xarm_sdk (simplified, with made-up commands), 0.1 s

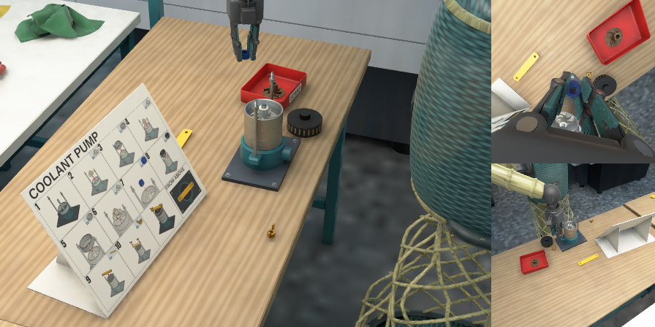R 633 -189 230, 0 -1 -100, -87 -50 0, 21. Camera 122 1357 1131, 25 -75 -61, -95 -31 0
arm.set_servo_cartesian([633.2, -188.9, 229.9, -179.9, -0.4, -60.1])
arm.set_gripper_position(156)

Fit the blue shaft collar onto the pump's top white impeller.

arm.set_servo_cartesian([609.2, -154.2, 256.4, -180.3, -0.4, -60.0])
arm.set_gripper_position(0)
